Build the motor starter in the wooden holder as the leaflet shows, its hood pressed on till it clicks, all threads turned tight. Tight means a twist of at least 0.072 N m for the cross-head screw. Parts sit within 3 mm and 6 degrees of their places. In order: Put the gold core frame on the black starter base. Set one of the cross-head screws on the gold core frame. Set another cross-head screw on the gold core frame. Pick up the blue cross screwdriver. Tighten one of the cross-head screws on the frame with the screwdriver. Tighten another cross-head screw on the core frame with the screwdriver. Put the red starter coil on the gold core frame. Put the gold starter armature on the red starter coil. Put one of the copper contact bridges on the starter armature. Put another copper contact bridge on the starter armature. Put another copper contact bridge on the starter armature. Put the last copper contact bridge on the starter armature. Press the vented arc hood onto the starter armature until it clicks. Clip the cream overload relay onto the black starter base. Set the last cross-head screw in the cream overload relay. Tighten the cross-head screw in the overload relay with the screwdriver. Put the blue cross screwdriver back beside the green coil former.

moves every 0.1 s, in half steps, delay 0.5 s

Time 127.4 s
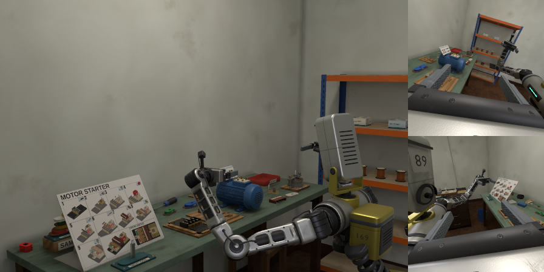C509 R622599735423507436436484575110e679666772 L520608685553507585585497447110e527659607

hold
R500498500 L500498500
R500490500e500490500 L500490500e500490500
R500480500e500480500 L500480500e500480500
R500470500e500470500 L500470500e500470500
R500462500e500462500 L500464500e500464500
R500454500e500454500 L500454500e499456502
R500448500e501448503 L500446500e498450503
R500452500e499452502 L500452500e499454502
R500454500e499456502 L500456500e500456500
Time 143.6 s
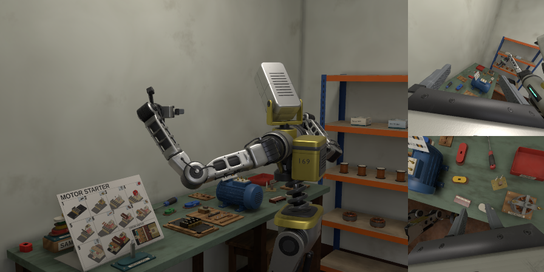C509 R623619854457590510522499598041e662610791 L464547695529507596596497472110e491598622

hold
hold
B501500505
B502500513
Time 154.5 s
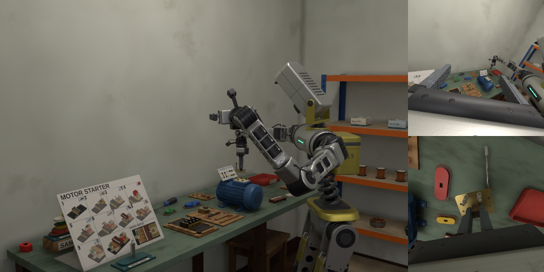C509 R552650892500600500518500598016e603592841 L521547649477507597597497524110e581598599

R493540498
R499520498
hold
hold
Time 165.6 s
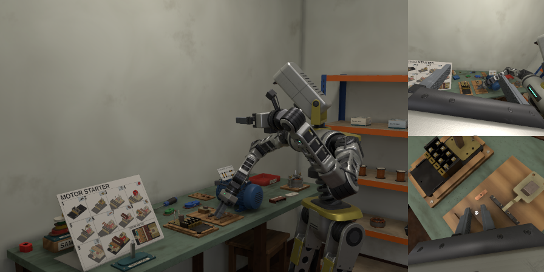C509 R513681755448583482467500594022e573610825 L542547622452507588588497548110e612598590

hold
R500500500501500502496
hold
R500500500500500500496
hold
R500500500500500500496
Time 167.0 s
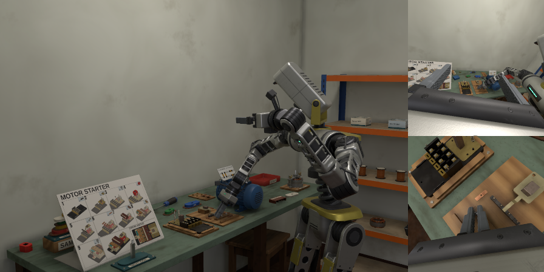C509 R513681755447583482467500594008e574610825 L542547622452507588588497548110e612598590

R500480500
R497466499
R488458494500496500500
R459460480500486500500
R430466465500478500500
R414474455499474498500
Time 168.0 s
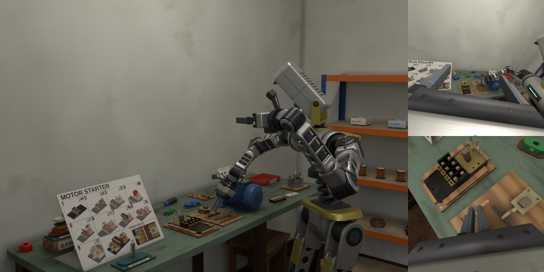C509 R505671751449583477459500591008e570608824 L542547622452507588588497548110e612598590

R411496454500470500500
R416504458500472500500
R427514464501476502500
R457526479501484502500
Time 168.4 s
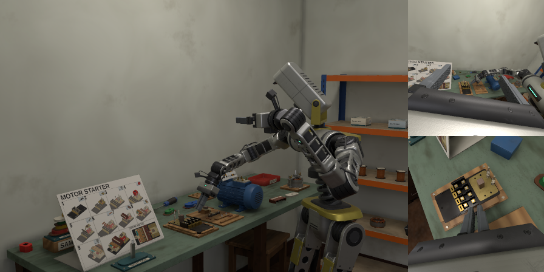C509 R486668741455583467441500581008e559616813 L542547622452507588588497548110e612598590

R483534493
R498530501
R499518503
hold
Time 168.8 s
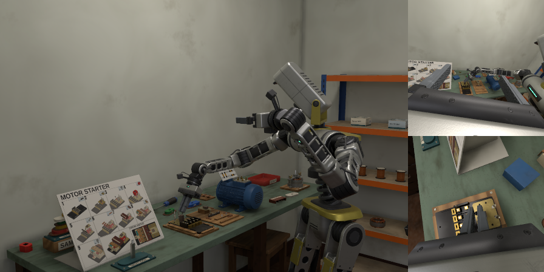C509 R467669731463583457425500566008e548619797 L542547622452507588588497548110e612598590

R500502500
hold
hold
hold
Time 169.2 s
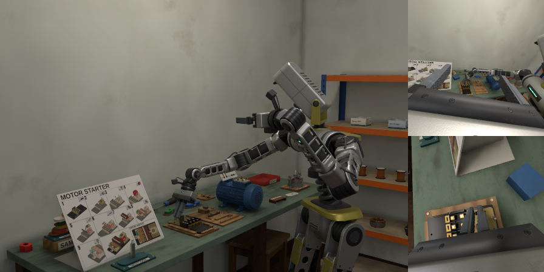C509 R466674731464583457424500565008e547621794 L542547622452507588588497548110e612598590

R502502499
R501504497
R501506497
R501510497500498500500
R501514497
R500516500
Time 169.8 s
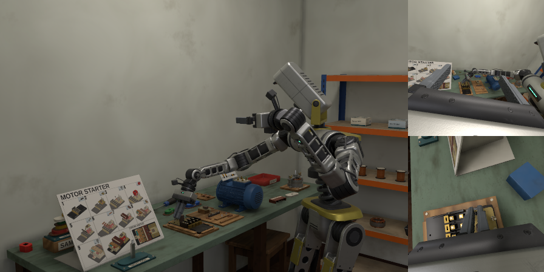C509 R466674731463583457424500565008e547621793 L542547622452507588588497548110e612598590

R501518502
R500518500
hold
hold
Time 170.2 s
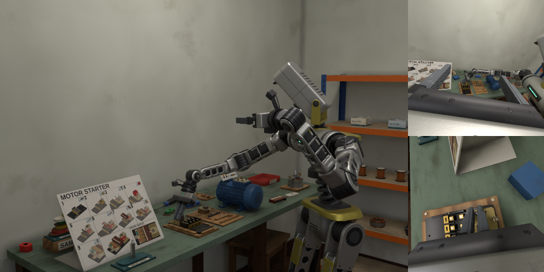C509 R466676730464583457423500564008e547621793 L542547622452507588588497548110e612598590

R500500500
hold
R500500500500500500509
hold
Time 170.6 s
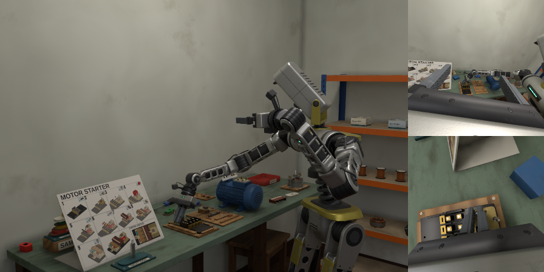C509 R466679730464583457423500564008e547622792 L542547622452507588588497548110e612598590

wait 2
R500498500
R502484504
R503468507
R506452508
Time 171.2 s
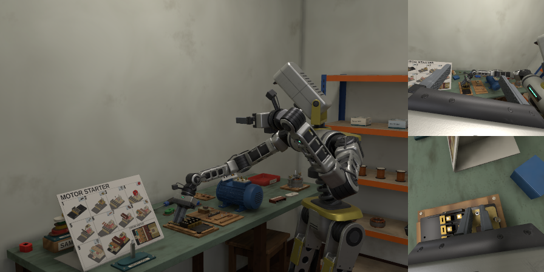C509 R466679730464583457423500564017e547622792 L542547622452507588588497548110e612598590

R509444509
R508448507
R505460506
R502478504
R501492502
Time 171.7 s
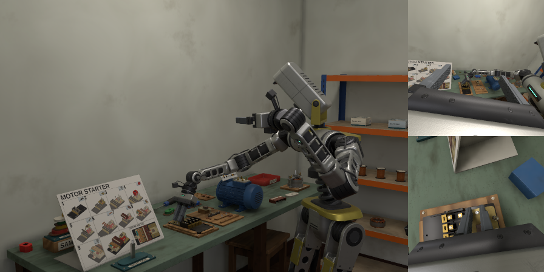C509 R467675731464583457423500564017e547620795 L542547622452507588588497548110e612598590

hold
hold
R523494511500514500500
R548486526500528500500
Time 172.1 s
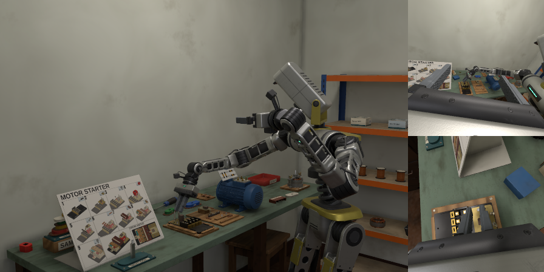C509 R468665733464583457423500564017e547617798 L542547622452507588588497548110e612598590

R571480542500542500500
R585478548500550500503
R596484552502554499500
R596492554502556499503
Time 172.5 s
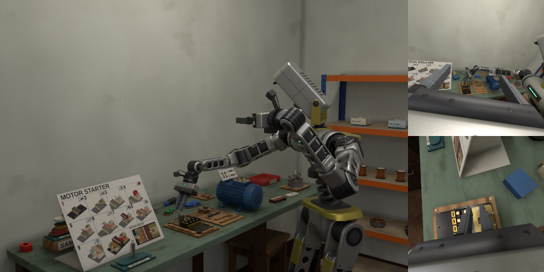C509 R472664734461583460428500569017e548617800 L541547622452507588588497548110e612598590

R597502556499558498500
R597512556499558498500
R597520556502556499500
R594526553502554499500e525490519
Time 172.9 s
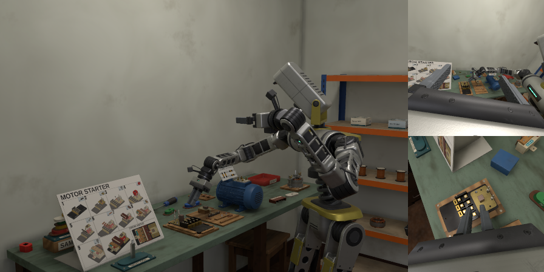C509 R487660743450583474452499588020e559612815 L542547622452507588588497548110e612598590

R579526544502544499500
R558522532502534499500
R534514519502520499500
R518508509499510498500
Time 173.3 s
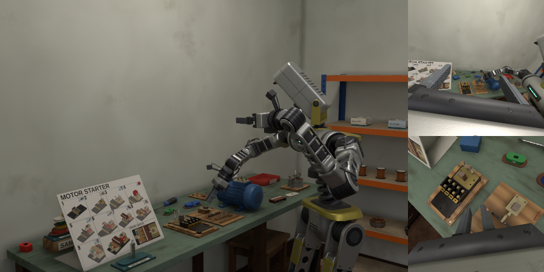C509 R508662755444583495492500600021e568608823 L542547622452507588588497548110e612598590

hold
hold
hold
hold
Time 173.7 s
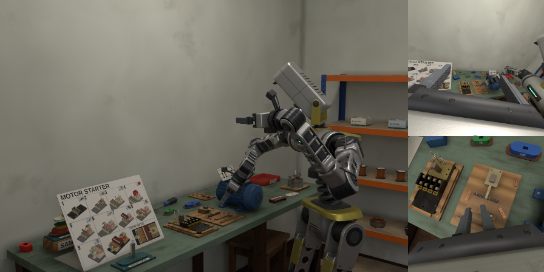C509 R521666762445583510517500599021e571608825 L542547622452507588588497548110e612598590

hold
R496518502
R494532501
R495534498e487502491
R495526498e470478492
R494520501e462468489
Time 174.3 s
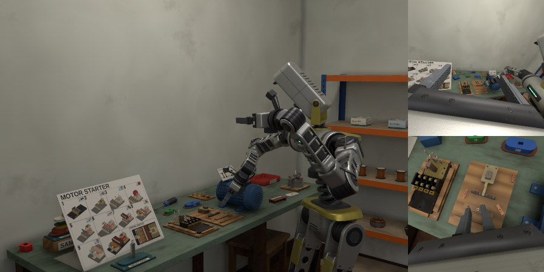C509 R522666762445583510518500598021e571608825 L542547622452507588588497548110e612598590

R496520500e459466488
R496522502500502500500e456462486
R495522504e454458482
R497522504e454460478
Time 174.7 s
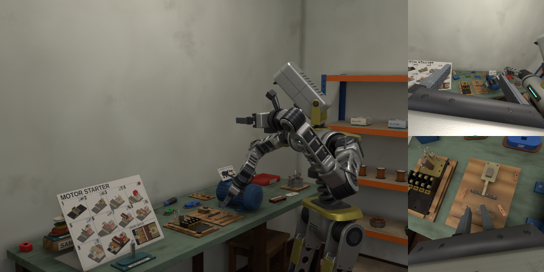C509 R521672762446583510518500598021e568608824 L542547622452507588588497548110e612598590

R497522504e455460475
R498518501e458466471
R497512504e465470472
R499508503e480480485
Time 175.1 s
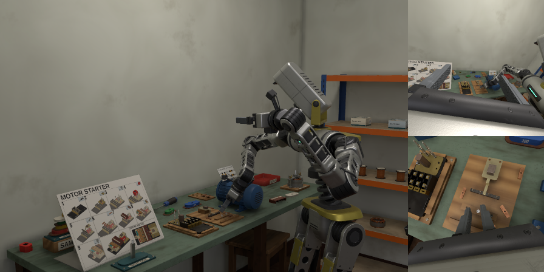C509 R520676762445583511519500598021e559600821 L542547622452507588588497548110e612598590

hold
hold
hold
hold
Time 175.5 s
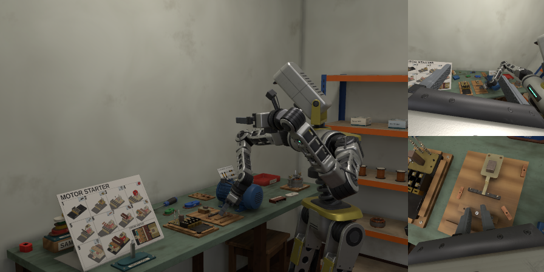C509 R519681762445583511519500598021e551593815 L542547622452507588588497548110e612598590

R504500498e485486487
R502500499501500502500e474474477
R500498500e478474482
hold
R501500502
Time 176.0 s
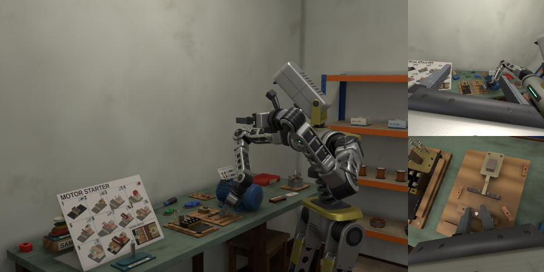C509 R518681763445583511519500598021e550592814 L542547622452507588588497548110e612598590

hold
R500500500500500500496
hold
R500500500500500500496
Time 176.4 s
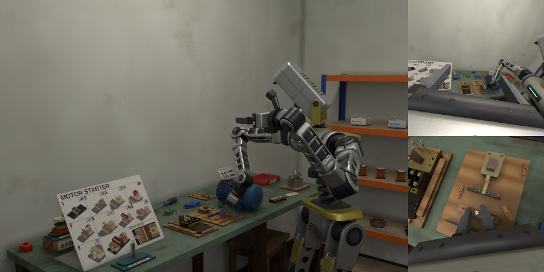C509 R519681763445583511519500598021e546588811 L542547622452507588588497548110e613598590

hold
R500500500500500500496
hold
R500500500500500500497
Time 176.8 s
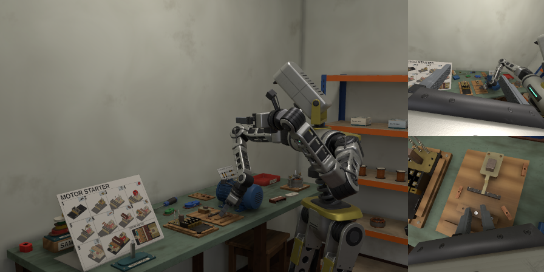C509 R519681763445583511519499598017e546588811 L542547622452507588588497548110e613598590

hold
hold
hold
R500492500
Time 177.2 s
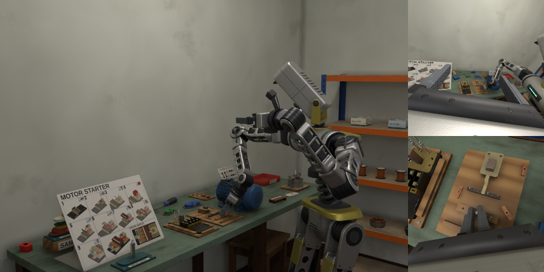C509 R519681763445583511519500598009e546588811 L542547622452507588588497548110e613598590

R499482498e511498515
R499470498e520498524
R494460496e525496528
R466460485e515500517
R437466475e495504494
R417478466e475498474
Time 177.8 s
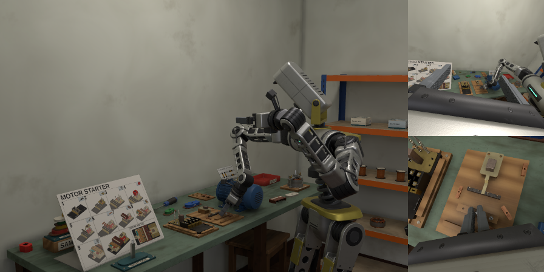C509 R519680763445583511519499598008e547588812 L542547622452507588588497548110e612598590

R410486461498498501500e463490460
R410494459e460492453
R410500461
R412510460
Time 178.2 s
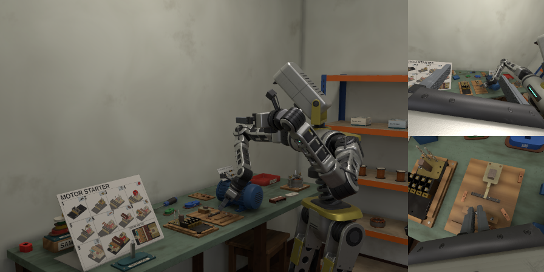C509 R512671760445583511519499598008e549588815 L542547622452507588588497548110e612598590

R416516463
R433518470
R450516479
R472512487
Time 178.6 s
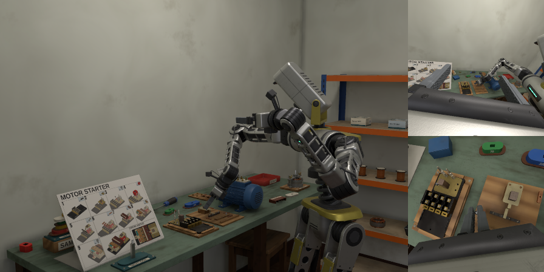C509 R495670753445583510518500598008e541587805 L542547622452507588588497548110e612598590

R487506495
R496502500
Re498494496
hold
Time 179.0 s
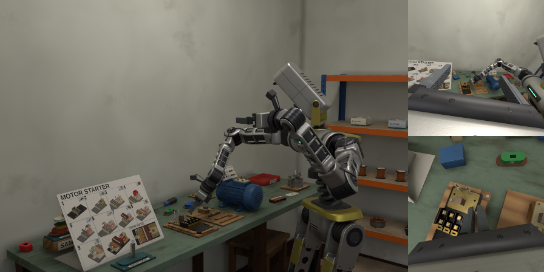C509 R478673745445583510518500598008e535589795 L542547622452507588588497548110e612598590

hold
R502502499499498498500
hold
R500500500500500500500
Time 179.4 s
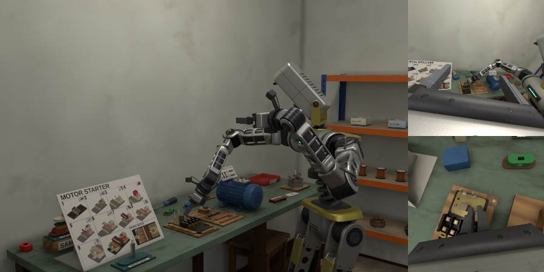C509 R476674745445583510518500598008e535590793 L542547622452507588588497548110e612598590

hold
hold
R500502500
R500506500
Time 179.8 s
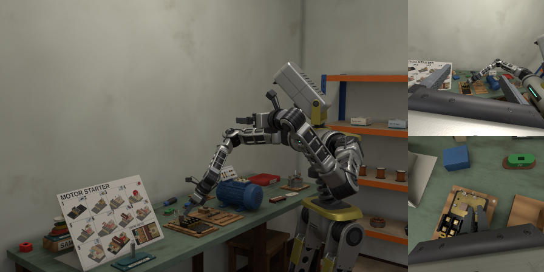C509 R476674744445583509517500599008e535589793 L542547622452507588588497548110e612598590

R500510500
R500512500
R500514500
R500514500
R500516500
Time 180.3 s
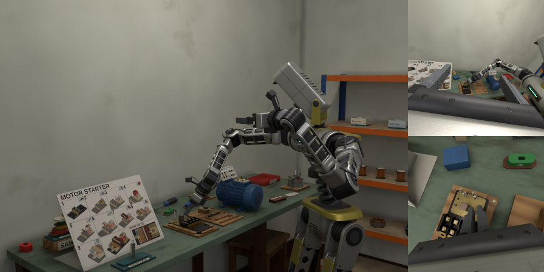C509 R476675744445583510517500598008e535590793 L542547622452507588588497548110e612598590

R500516500
hold
hold
hold
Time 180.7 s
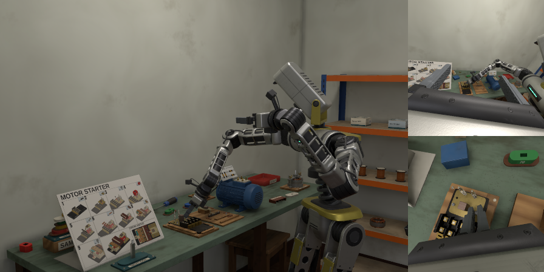C509 R476678744445583510517500598008e534591792 L542547622452507588588497548110e612598590

R502512504
R502508504
R502506504
R502504504501502497500
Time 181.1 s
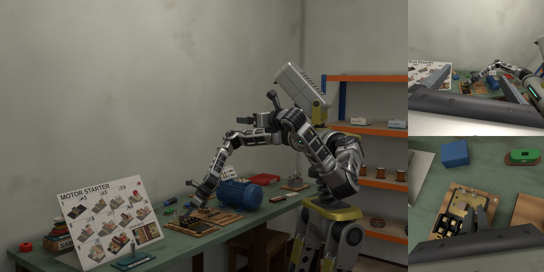C509 R476678744444582510517500598008e534592792 L542547622452507588588497548110e612598590

hold
R499504503
hold
R500504500
hold
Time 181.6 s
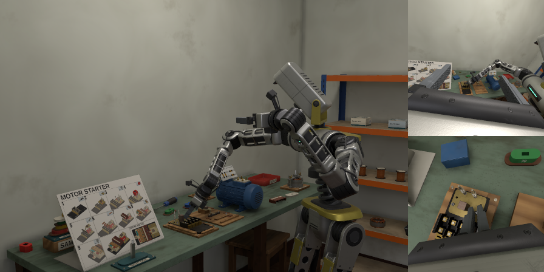C509 R476678744444582509517500598008e534592792 L542547622452507588588497548110e612598590

R503504501
hold
R504504503
hold
R502504504
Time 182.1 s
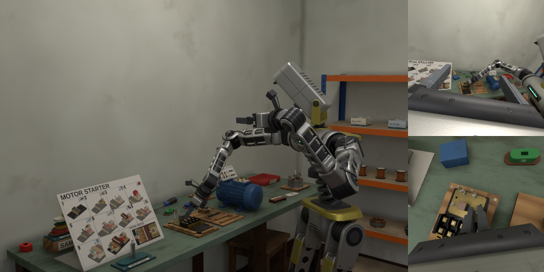C509 R476678744445583510518500598008e534592791 L542547622452507588588497548110e612598590

R496500502
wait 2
R501500497
R502502499
R500504500
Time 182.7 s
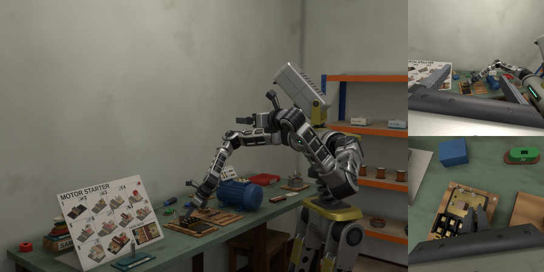C509 R476678745445583510518500598008e534592792 L542547622452507588588497548110e612598590

R500506500
R500508500
hold
hold
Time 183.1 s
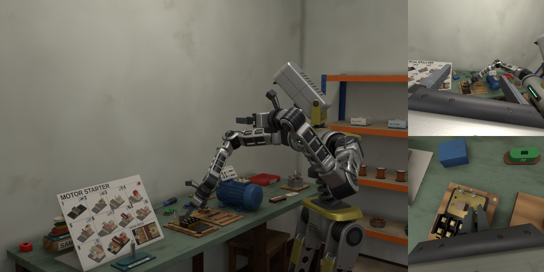C509 R476678744445583510518500598008e534592792 L542547622452507588588497548110e612598590

hold
R500498500
R500488500
R498478501
R500476500
R500484500501500502500
R500494500
hold
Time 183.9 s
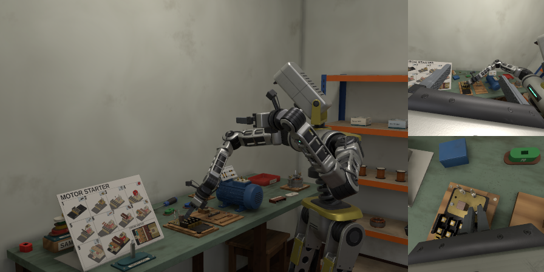C509 R476678744445583510518500598008e534592792 L542547622452507588588497548110e612598590

hold
hold
hold
hold
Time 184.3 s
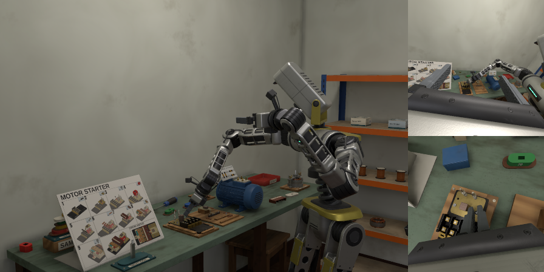C509 R476674745444582511518499598008e535590793 L542547622452507588588497548110e612598590

R499502498499500498500
R499506498
R500508500499500498500
R503512501
R501514502e497498493
R500516500e496500491
R499514498e500508496
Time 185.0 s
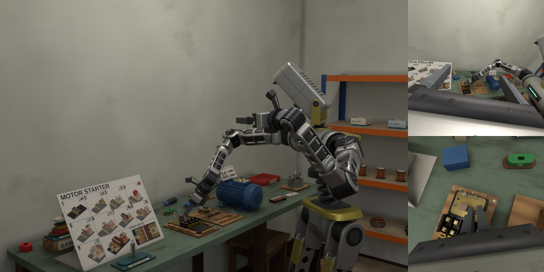C509 R476675744445583510518500598008e535590793 L542547622452507588588497548110e612598590

R500514500e501510497
R500510500
hold
R500508500499500498500
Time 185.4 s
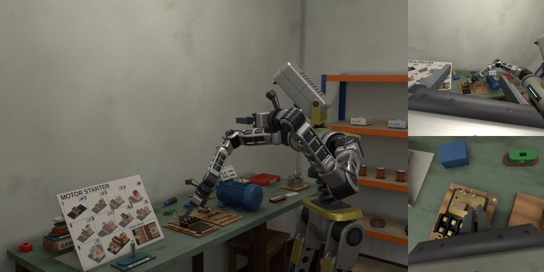C509 R476677744445583510518500598008e534591791 L542547622452507588588497548110e612598590

hold
hold
R500506500
R500504500
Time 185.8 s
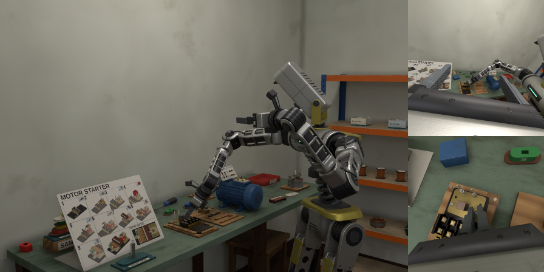C509 R476679744445583510518500598008e534592791 L542547622452507588588497548110e613598590

hold
R498504501
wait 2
R499504498
R502504499
hold
R503504501
hold
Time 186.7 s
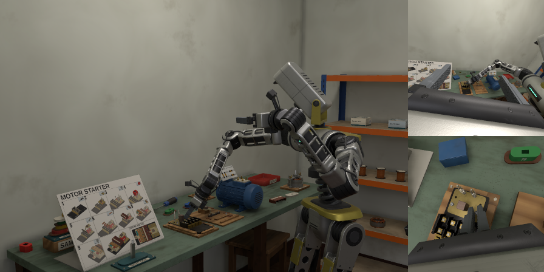C509 R476679744445583510518500598008e534592791 L542547622452507588588497548110e613598590

R501504502
hold
R499504503
hold
R500504500
hold
R500506500
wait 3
R500508500500500500509
hold
hold
R500498500
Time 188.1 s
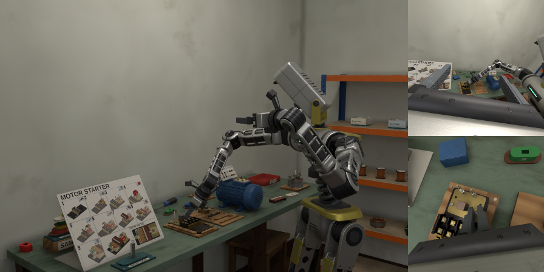C509 R476679744445583510518500598008e534592791 L542547622452507588588497548110e612598590

R502490499
R506474499
R508458498
R510444498
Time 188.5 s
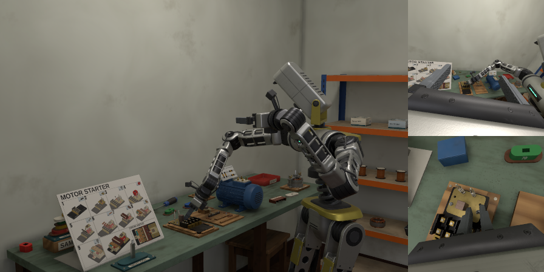C509 R476680744445583510518500598017e534592791 L542547622452507588588497548110e612598590

R512442497e506470517
R510450498e505472515
R505466497e501478506
Re503494505
